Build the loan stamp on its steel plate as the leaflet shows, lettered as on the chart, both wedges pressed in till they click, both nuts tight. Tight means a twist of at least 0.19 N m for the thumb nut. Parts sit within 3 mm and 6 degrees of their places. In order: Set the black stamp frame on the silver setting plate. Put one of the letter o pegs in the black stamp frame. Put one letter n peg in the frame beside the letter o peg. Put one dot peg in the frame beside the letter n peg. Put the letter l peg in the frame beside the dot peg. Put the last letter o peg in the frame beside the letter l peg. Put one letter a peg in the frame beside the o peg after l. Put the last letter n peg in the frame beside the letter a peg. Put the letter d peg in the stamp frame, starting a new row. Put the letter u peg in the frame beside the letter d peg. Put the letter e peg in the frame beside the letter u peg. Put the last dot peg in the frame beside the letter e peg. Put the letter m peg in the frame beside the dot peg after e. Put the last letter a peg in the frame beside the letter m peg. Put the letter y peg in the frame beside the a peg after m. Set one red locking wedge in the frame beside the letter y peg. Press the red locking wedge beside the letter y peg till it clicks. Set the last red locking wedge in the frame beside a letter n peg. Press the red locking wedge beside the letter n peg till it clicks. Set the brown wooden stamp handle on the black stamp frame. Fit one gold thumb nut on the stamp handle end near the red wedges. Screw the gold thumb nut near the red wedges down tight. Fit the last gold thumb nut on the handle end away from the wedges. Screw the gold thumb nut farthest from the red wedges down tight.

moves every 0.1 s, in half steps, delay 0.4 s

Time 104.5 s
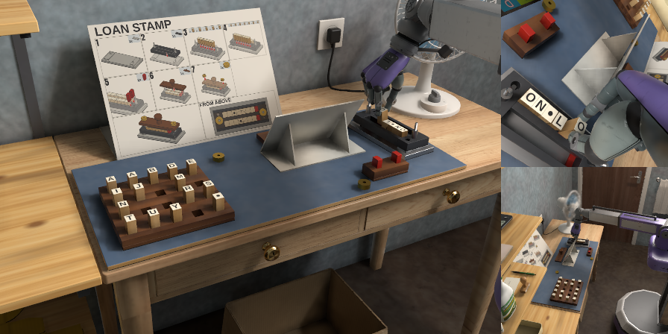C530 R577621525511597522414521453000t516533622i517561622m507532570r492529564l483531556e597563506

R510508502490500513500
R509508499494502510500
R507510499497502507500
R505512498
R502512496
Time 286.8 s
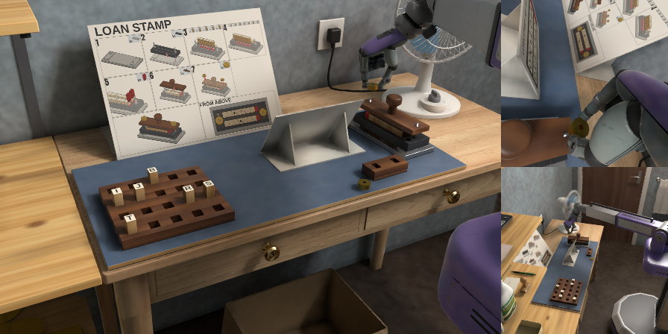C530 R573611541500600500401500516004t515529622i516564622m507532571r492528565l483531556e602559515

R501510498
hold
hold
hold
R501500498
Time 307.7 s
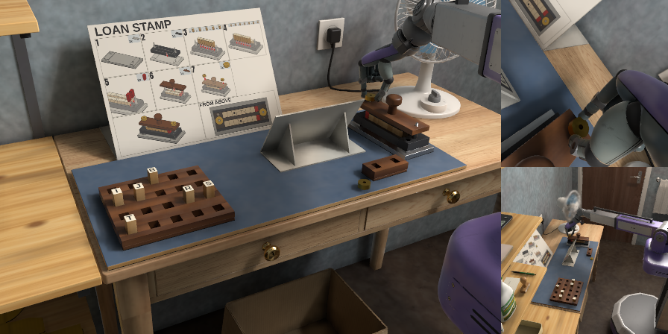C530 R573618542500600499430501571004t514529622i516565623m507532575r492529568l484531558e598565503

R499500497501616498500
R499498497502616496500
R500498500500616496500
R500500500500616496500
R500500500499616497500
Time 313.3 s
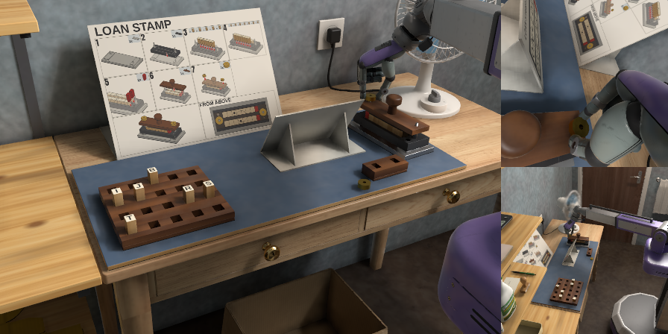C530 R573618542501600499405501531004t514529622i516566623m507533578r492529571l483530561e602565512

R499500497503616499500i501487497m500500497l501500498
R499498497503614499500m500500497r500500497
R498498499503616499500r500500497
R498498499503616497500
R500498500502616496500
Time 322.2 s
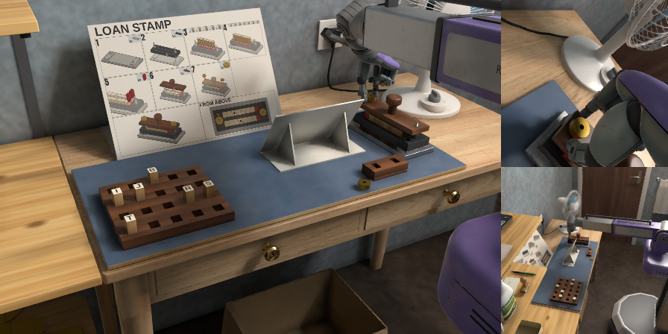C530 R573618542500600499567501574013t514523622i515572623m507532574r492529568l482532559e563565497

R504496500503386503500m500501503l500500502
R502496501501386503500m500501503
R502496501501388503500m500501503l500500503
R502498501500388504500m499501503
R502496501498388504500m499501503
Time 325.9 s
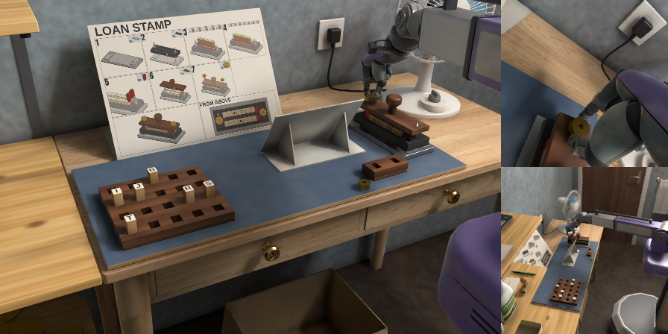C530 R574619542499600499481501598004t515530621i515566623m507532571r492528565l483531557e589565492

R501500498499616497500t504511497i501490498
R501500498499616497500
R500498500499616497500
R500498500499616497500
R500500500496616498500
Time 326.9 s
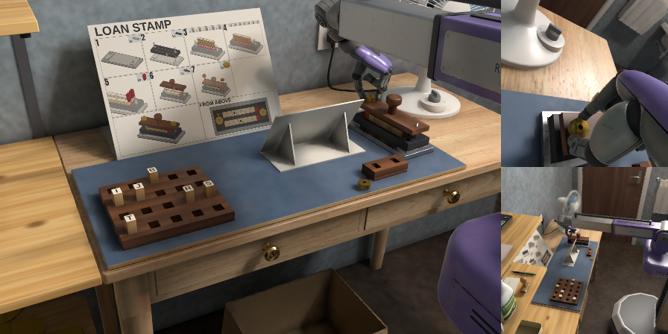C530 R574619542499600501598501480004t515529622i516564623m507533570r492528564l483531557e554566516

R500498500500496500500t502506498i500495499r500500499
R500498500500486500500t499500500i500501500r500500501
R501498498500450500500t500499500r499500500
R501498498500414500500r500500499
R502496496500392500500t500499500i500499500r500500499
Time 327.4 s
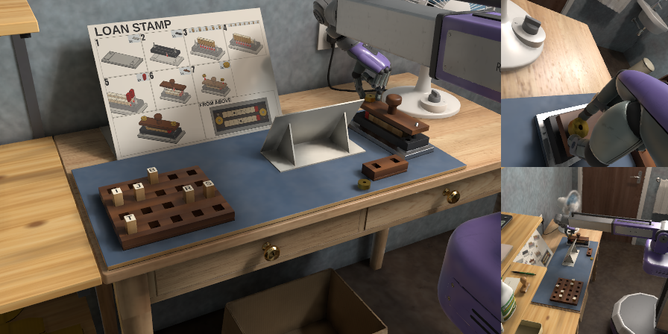C530 R573619542500600500595500468004t515529622i516565623m507533570r492528564l483531557e554566523

R499496497500386500500t500499500i500501500
R499498497502386501500t500495500i500505500m500500501r500500501l500500501
R501498498502386501500t500494500i500508500m500502505r500500503l500500502
R502496496502384501500t500496500i499506500m500501510r499502506l499500508
R503496497503386503500t500499500i499502500m500500509r499502506l499501510
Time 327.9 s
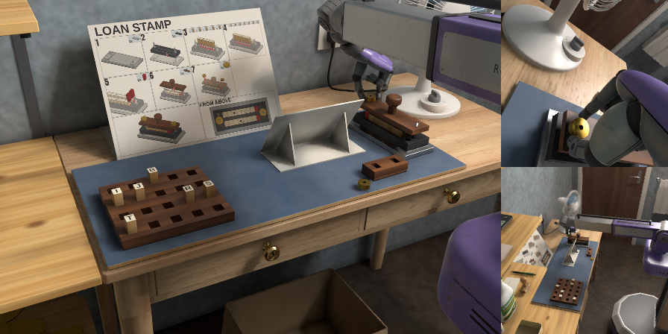C530 R573619542500600499596500526007t515527622i516566623m507533570r492528565l483531557e555565510

R502496496503386503500m499502509r499501505l500500506
R503496499503386503500m499502507r500501503l500501502
R503496499501386503500m500501503r500501503l500501502
R504498500501386503500m500501503r500501503
R502496501503386503500r500501503l500501503
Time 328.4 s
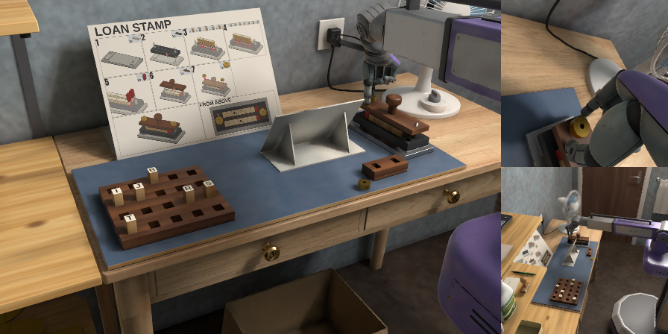C530 R573619542500600498532501595016t515522622i515574623m507534580r492530572l482531565e571565491

R502496501500384504500l500500504
R502496501500386504500
R502496501498392504500l500500501
R500496500498428504500l500500501
R501496498498468504500
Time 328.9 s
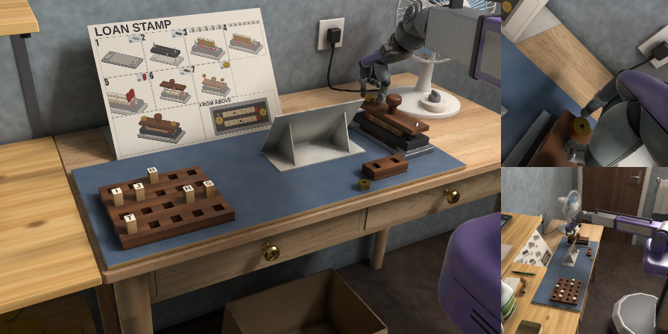C530 R573619541502600500440501580017t515522622i515573623m506536586r492531577l482532568e593565495

hold
hold
hold
Rt500503500i500492499
Rt500505500i501491499
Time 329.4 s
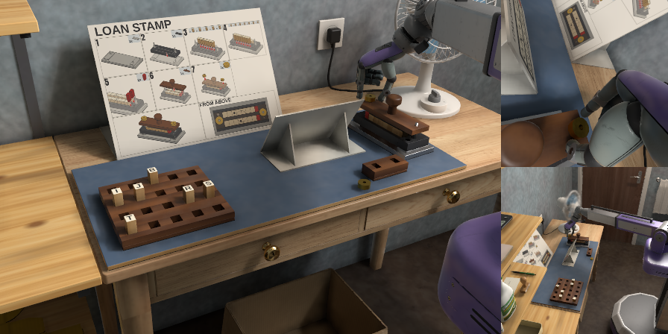C530 R573619542500600500405500530017t515522622i515573623m506536587r492532578l482532570e601565512

Rt500505500
Rt500504500i500502500
Rt500504500i500504500
Rt500504500
Rt500500499i500503501
Rt502515495i502486498m500499498r500499498l501500499
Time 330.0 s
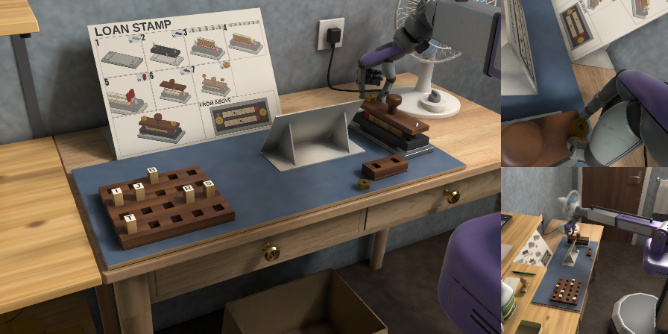C530 R573618542500600500405500530009t515527622i515566623m506536587r492532578l481532570e602565512

Rt504530486i505468490m500498496r500499496l502499496
Rt506540477i507459481m500498496
Ri507462482m500498496r500499496l502499496
Rt506540477i508461482m500498496r500499496l502500496
Rm500498496r500499496l501499496
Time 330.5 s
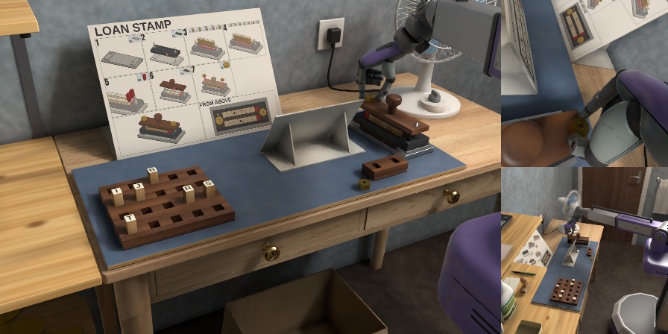C530 R573618541500600500405500530005t515531621i516566623m506536586r492531577l482532570e602565512

Rt505539477m500499496r500499496l501499496
Rm500499496r500499496l501499496
Rm500499496r500499496
Rm500499496r500499496
Rm500499496r500499496l500501499
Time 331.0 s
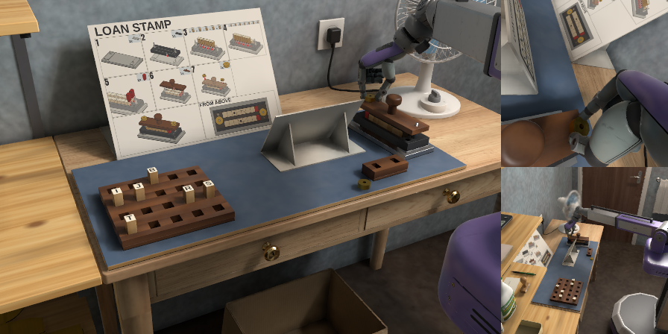C530 R573618541500600500405500530002t515532621i515565622m506533580r492530572l483530563e602566512

R500500500
R501502498500502500500m500500497r500500497l500501499
R501502498500512500500
R499502497500526500500
R498502499500558500500m500501498r499501498
R498502499501586498500
R498502499501602498500
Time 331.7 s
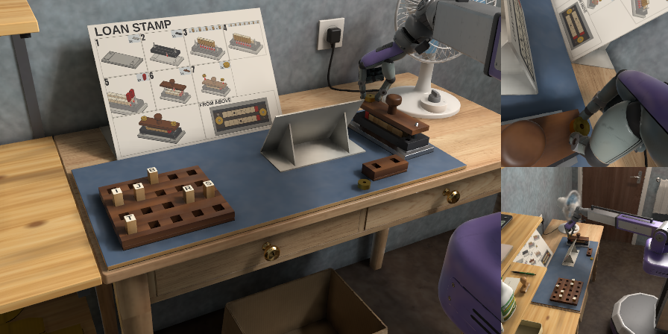C530 R574619541500600500405500531001t515532621i515565622m507531572r492528566l483530557e602566512

R500502500501608498500
R500502500501608498500
R500502500503606499500
R500502500503606499500
R502502501501600498500
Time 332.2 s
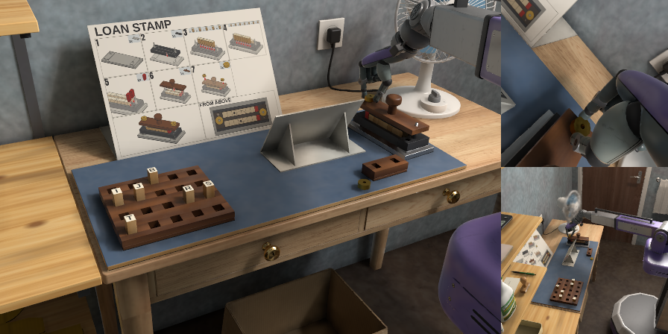C530 R573619541500600499441501581001t513532621i515565622m507533570r492529565l483531557e596565499

R502500501501566498500
R502500501502530496500t510538477i508460481r500500498
hold
hold
hold
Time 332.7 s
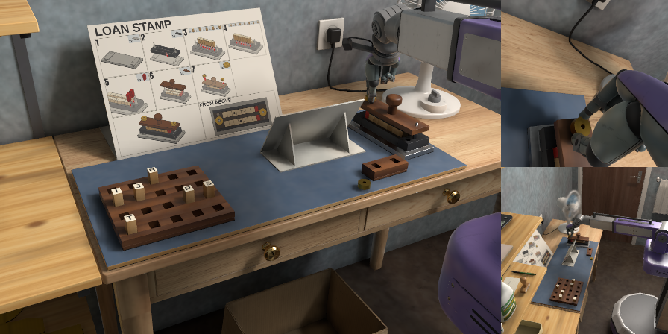C530 R573619541499600499523501597001t512533621i515566622m507533570r492529565l483531557e578565489

R501502498500510500500
R501502498500522500500
R500502500500528500500
R500500500499528502500
R500500500499528502500
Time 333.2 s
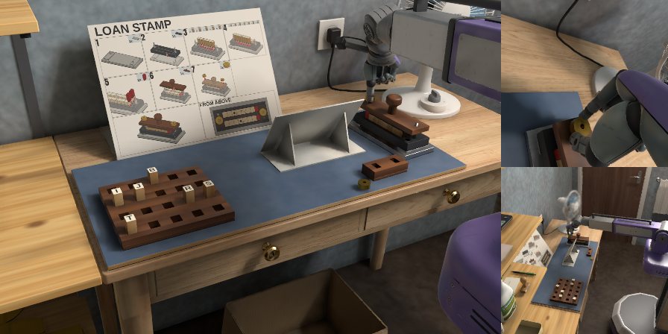C530 R573619542500600500530500595001t514532621i515565622m507533570r492529564l483531557e574565490

R501502498500530500500
R501502498498530499500
R500502500498530499500
R500500500500528500500
R501500498500528500500
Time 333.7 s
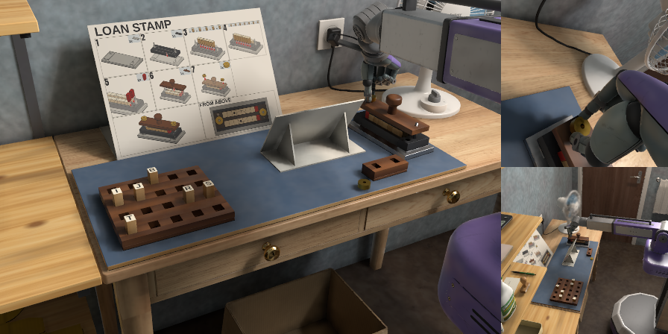C530 R573619542499600500551500586001t514533621i515566622m507533570r492529564l483531557e570565491

R501502498500530500500
R500502500498530499500
R503500499498530499500
R503500499500528500500
R503500499500524500500
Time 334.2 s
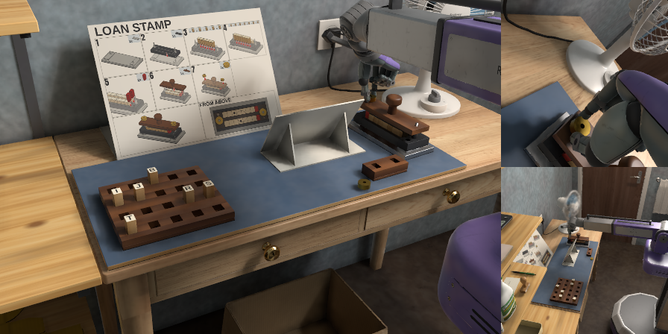C530 R573619542500600500571500571001t514533621i516566623m507533570r492529564l483531557e564566495

R501500498500518500500
R501500498499516502500
R501500498499514502500
R503500499498512499500t511538478
R501500498498512499500
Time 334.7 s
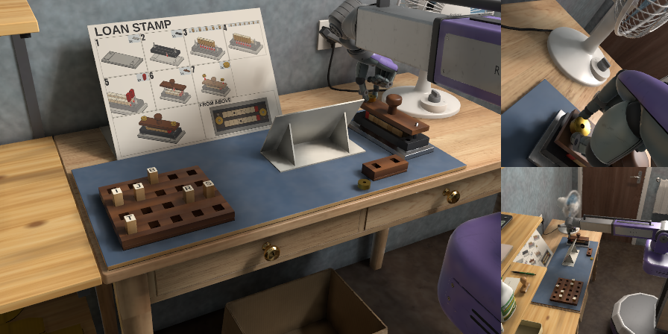C530 R573619542500600500585500553001t513533621i516566623m507533570r492529564l483531557e560566500

R501502498500512500500
R501502498499510502500
R501500498499510502500
R501500498500510500500
hold
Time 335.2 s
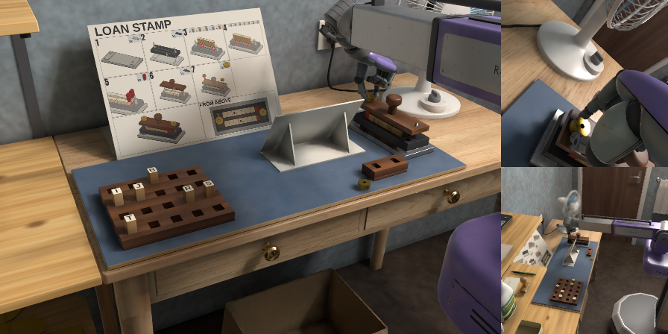C530 R573619542500600500590500544001t514533621i516566623m507533570r492529564l483531557e558566502

R501502498500504500500
R501502498499504502500
hold
hold
R501500498500504500500
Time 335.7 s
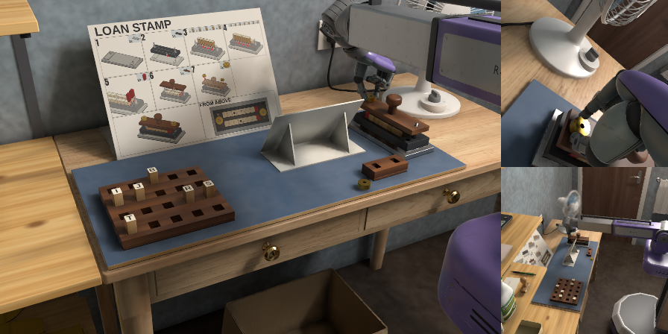C530 R573619542500600500593500538001t514533621i516566623m507533570r492529564l483531557e557566504

hold
R501502498500504500500
hold
R501500498499504502500
Rt511539477i508461482
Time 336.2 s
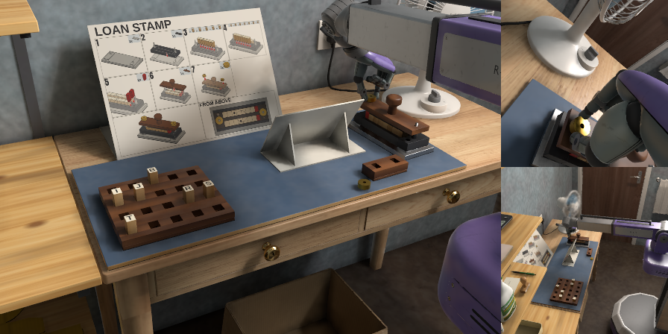C530 R573619542500600500593500536001t514533621i516566623m507533570r492529564l483531557e557566504

R501502498500504500500
R501502498500504500500
hold
R501500498499504502500
hold
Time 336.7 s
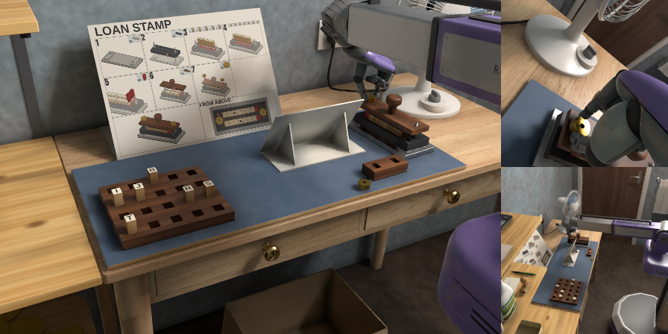C530 R573619542500600500594500534001t514533621i515566622m507533570r492529564l483531557e556566505

R501500498500504500500
R501500498500504500500
hold
R501502498499504502500
hold
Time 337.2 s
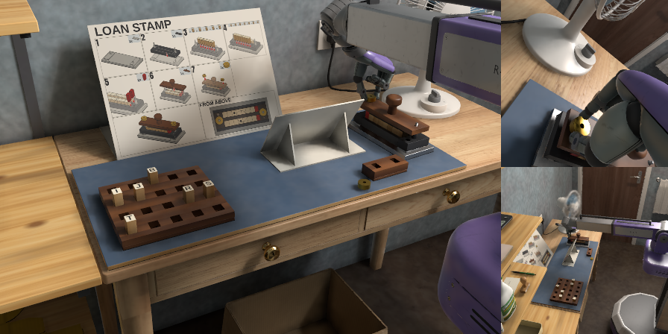C530 R573619542500600500595500532001t515533621i515566622m507533570r492529564l483531557e556566506

R501500498500504500500
R501500498500504500500
hold
R501502498500504500500
hold
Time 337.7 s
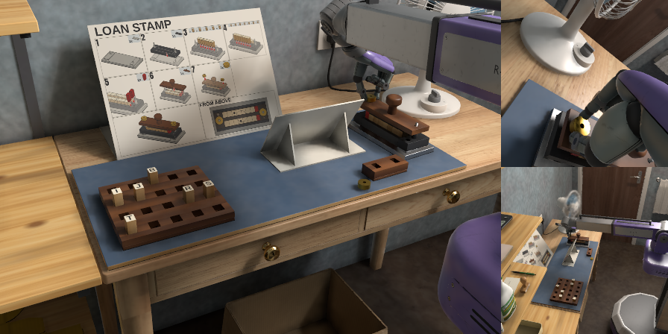C530 R573619542500600500595500530001t515533621i515566622m507533570r492529564l483531557e556566506

R501500498499504502500
R501500498499504502500
hold
R501502498500504500500
R501502498500506500500
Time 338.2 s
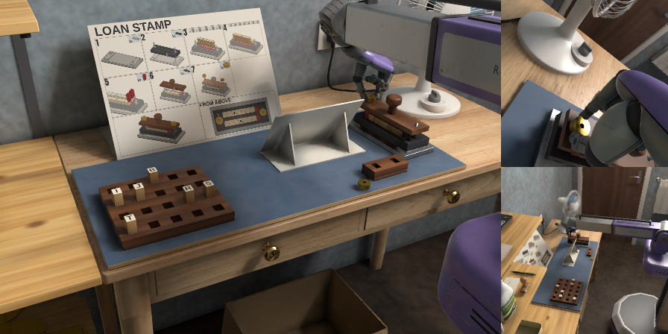C530 R573619542500600500596500527001t515533621i515566622m507533570r492529564l483531557e555566507

R501500498500508500500
hold
hold
hold
R501502498499504502500
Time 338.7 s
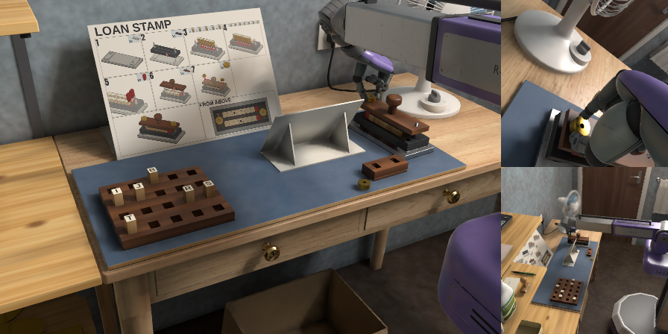C530 R573619542500600500597500525001t515533621i515566622m507533570r492529564l483531557e555566507

R500502500499506502500
R502500501500508500500
R501500498500508500500
R501502498500508500500
R501500498500508500500
R501500498500508500500
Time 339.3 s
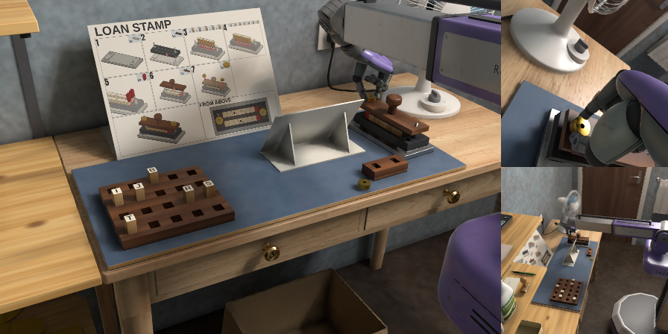C530 R573619542500600500598500521001t514533621i515566622m507533570r492529564l483531557e555566508

R501500498499508502500
R501502498499508502500
R503502499500510500500
R501500498500510500500
R501500498499508502500
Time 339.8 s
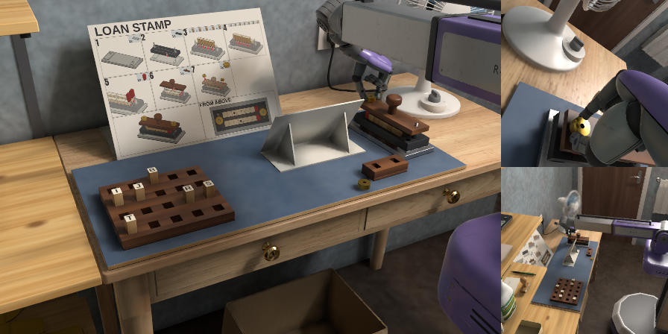C530 R573619542500600500599500516001t514533621i515566622m507533570r492529564l483531557e554566510

R501500498499508502500
R501500498500508500500
R501502498500508500500
R501502498500508500500
R501500498499508502500
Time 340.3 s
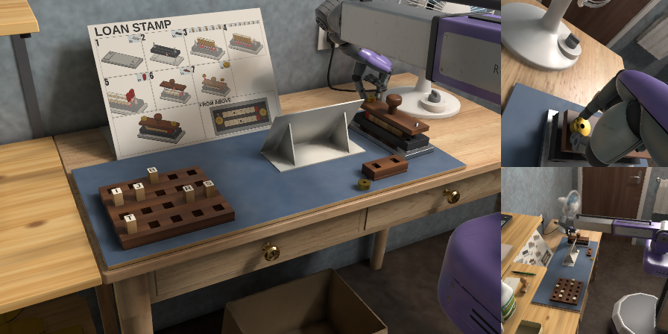C530 R573619542500600500600500510001t514533621i515566622m507533570r492529564l483531557e554566512

R501500498499510502500
R501500498499510502500
R502500496500508500500
R502500496500508500500
R501502498500508500500
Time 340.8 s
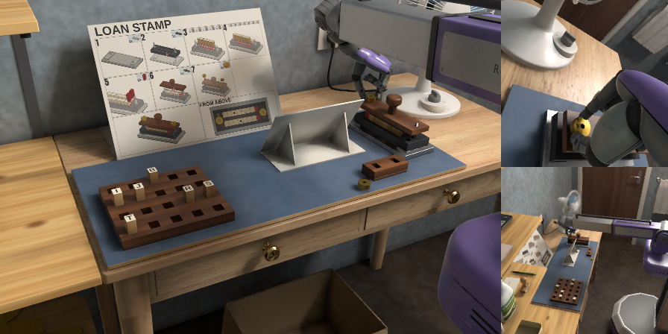C530 R573619542500600500600500504001t513533621i515566622m507533570r492529564l483531557e554566513

hold
hold
R502500496t514539476
hold
hold
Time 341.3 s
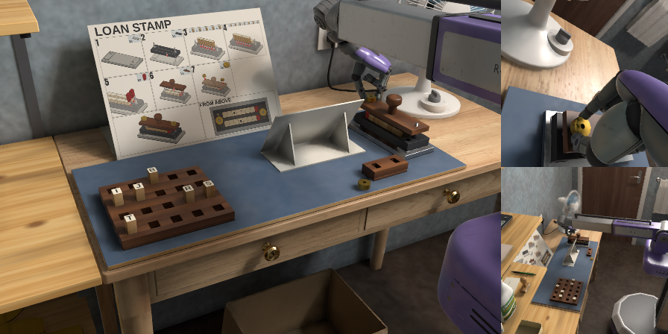C530 R573619542500600500600500498001t512533621i515566622m507533570r492529564l483531557e553566515

hold
R501498498500500500500
hold
hold
hold
Rt509526488i504475492r500500499
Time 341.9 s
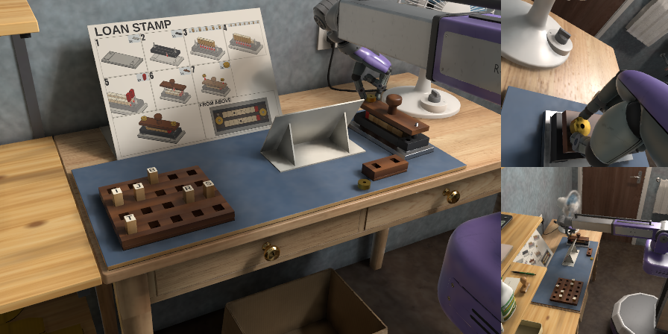C530 R573619542500600500600500498001t514533621i515566622m507533570r492529564l483531557e553566515

R501500498499504502500t502505499i501496499r500500499
Rt500499500i500501500r499500500l499500500
Rr499500500l499500500
Rt501499500i499500500r500500499l501500500
Rr501500500l501500500
Rt501496500i500503500
Rt501492500i500507500m500502505r500501506l500499504
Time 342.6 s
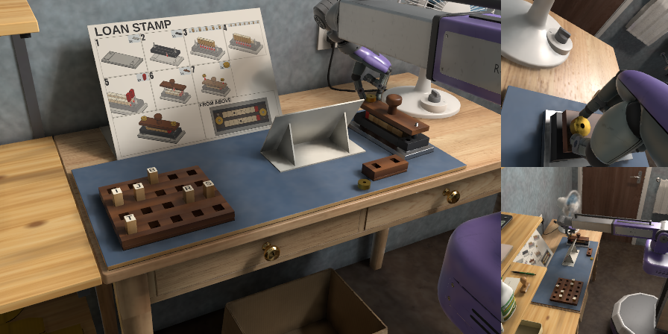C530 R573619542500600500600500498004t513531621i516568623m507533570r492529565l482531557e553566515

Rt501492500i500508500m500501510r499501507l500501509
Rt501495500i500505500m500500510r499500504l500501506
Ri500501500m500502509r499501503l500501506
R503496499t501500500i500498500r500501503l500501503
Ri500497500m499503505r500501503
Ri500497500r500501503l500501502
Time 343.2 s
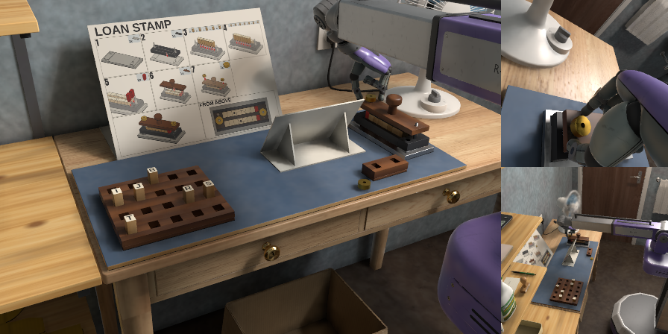C530 R573619542500600500600500497017t514523621i515576623m507534577r492529571l482531562e553566515

R501496498t500500501r500501503l500501502
Rm500500502r500501503l500501502
Rl500500504
hold
hold
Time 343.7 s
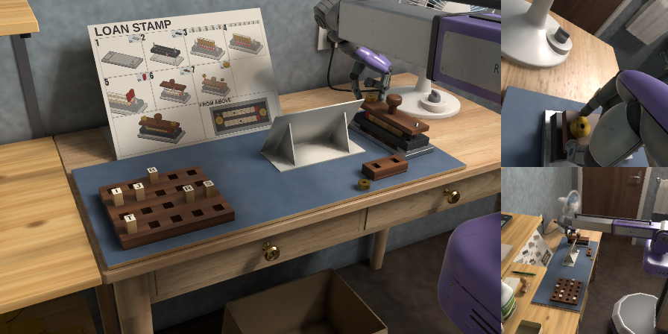C530 R573619542500600500600500497018t515522622i515573623m506536586r492531576l482532567e553566515

R503498497500496500500
R503496497500486500500
R503496497500452500500
R503498499500416500500
R502498496502394501500
R502498496502394501500
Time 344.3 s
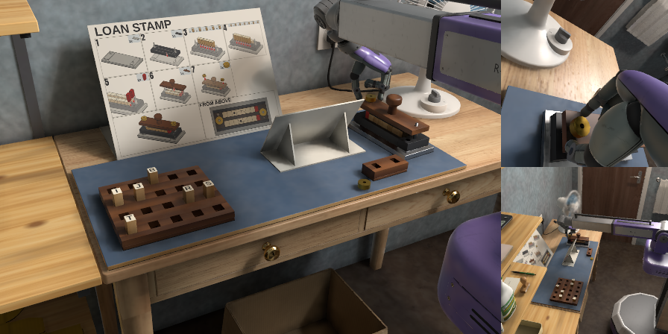C530 R573619542500600500600500499017t515522622i515573623m506536587r492532578l482532570e553566515

R502496496502430501500
R503496499502470501500
hold
hold
hold
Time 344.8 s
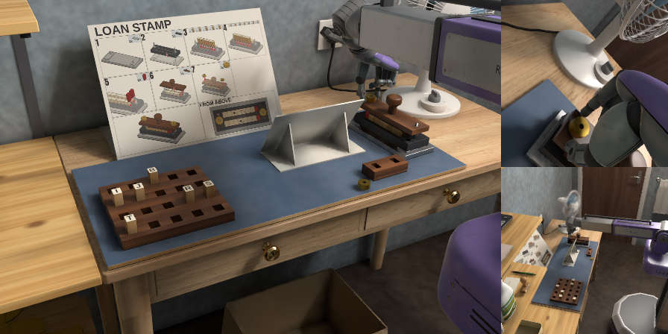C530 R573619542500600499576501565017t515522622i515573623m506536587r492532578l482532570e561565499

hold
R503500499502498501500
hold
hold
hold
Rt500504500i500499500
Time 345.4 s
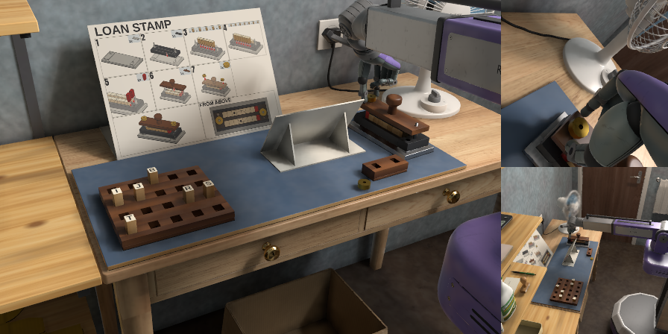C530 R573618542500600500571500570017t515522622i515573623m506536587r492532578l482532570e564565496

Rt500506500i500497500
hold
Rt500505500i500497500
Rt500505500i500497500
Rt500505500i500497500
Rt500499500i500496500
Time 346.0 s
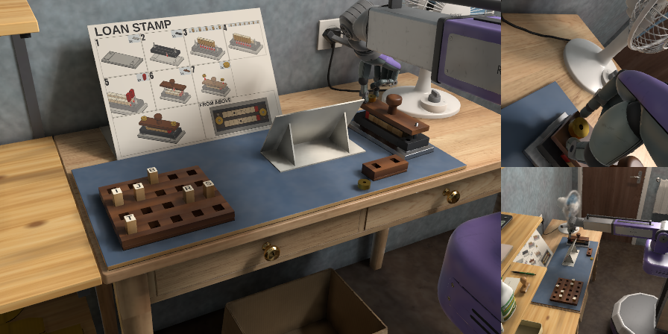C530 R574619542500600500571500571012t515526622i515571623m506536587r492532578l482532570e564565495

Rt500499499i500496499
Rt500504499i500499500
Rt502521493i502484497m500499497r500499498l501500499
Rt504535484i505468489m500498496r500499496l501499497
Rt506543475i508457480m500498496l502499496
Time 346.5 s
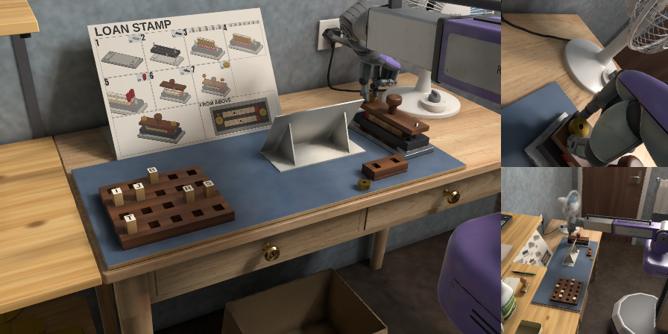C530 R574619542500600500571500571008t515528623i515567623m506536587r492532578l482532570e564565495

Rm500498496r500499496l502499496
Rt506542475i508457479m501498496r500499496l502500496
Rm501499496r500499496l501499496
Rm500499496r500499496l501499496
Rm500499496r500499496l501500496
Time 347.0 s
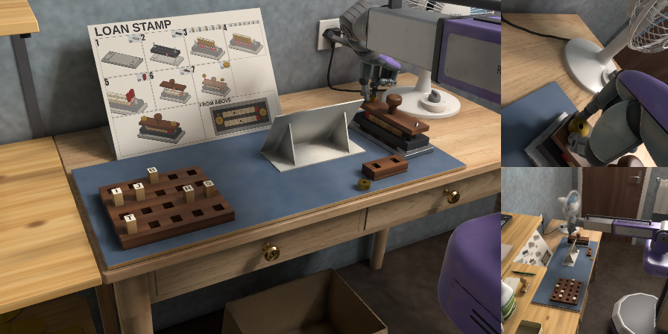C530 R574619542500600500571500571003t516532622i516565623m506534583r492531575l483531567e564565495

Rm500499496r500499496
R503500499m500499496r500499496
R503502499m500499496r500499496l500500498
R503502499500502500500
R503502499500506500500m500500497r500500496l500501499
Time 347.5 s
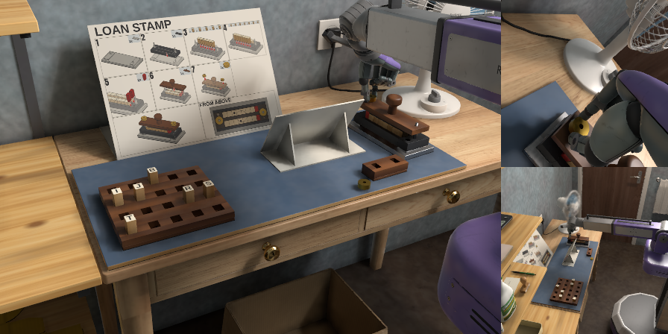C530 R573619542500600500571500571002t516532622i515565623m507532576r492529569l484530560e564565495

R503502499500506500500
R503502499500506500500
R503502499498506499500m500501498r499501498
R503502499498508499500
R503502499500508500500
R503502499500508500500
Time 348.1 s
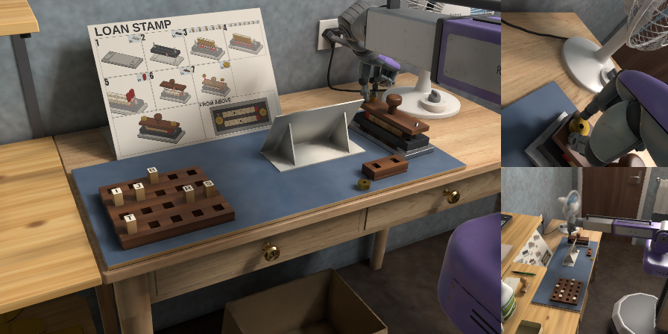C530 R573619542500600500573500568001t515532622i515565623m507532571r492528565l483531557e563566496

R503502499500506500500
R503502499500506500500
R503502499500506500500
R503502499499508502500
R503502499499508502500
